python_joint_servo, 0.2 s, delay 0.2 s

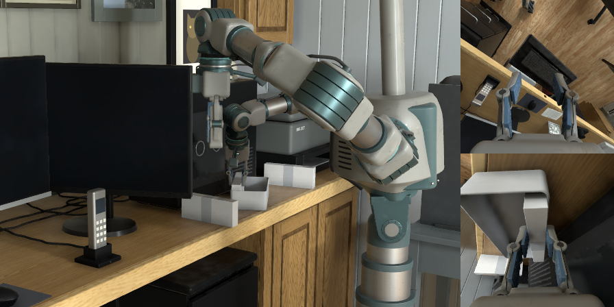R joints 121 76 -124 115 75 -91 127, 414 -469 899, 2 -35 -94, 100 3 0, 26. L joints 146 60 -109 110 -58 106 -118, 382 304 1161, 0 0 -100, -21 98 0, 50. Torso joints 302. Base. Camera 195 1702 1405, 11 -98 -19, -99 -11 1
right.servo_j([2.111, 1.322, -2.169, 2.014, 1.316, -1.596, 2.218])
right.gripper.move(0.026)
left.servo_j([2.548, 1.052, -1.901, 1.916, -1.012, 1.856, -2.055])
left.gripper.move(0.050)
torso.move(0.302)
base.move(0.000, 0.000, 0.000)

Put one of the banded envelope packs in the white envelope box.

right.servo_j([2.108, 1.321, -2.170, 2.016, 1.315, -1.594, 2.222])
right.gripper.move(0.041)
